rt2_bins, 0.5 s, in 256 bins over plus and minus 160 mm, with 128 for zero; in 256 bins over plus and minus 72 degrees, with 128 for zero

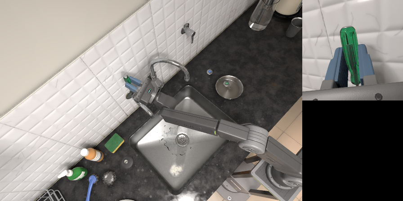R 684 239 1245, 89 32 33, 34 -94 2, 19. Camera 290 356 1914, 37 -17 -91, -67 -73 -14

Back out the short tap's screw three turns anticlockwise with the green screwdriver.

0 129 127 128 129 128 174 255
